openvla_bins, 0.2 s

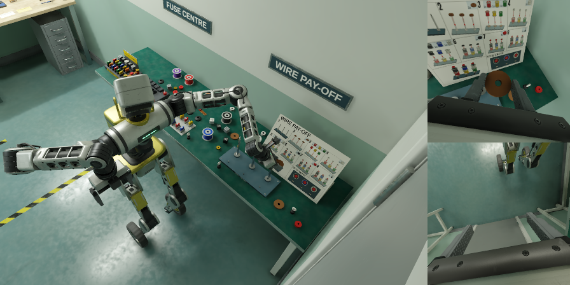R -346 173 982, -4 64 76, 70 -52 48, 110. L 311 99 1352, 66 35 67, 22 75 -62, 51. Base. Camera 1315, 4 -64 -77

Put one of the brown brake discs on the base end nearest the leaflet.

128 128 128 128 128 128 255 128 128 128 128 128 128 96 114 128 127
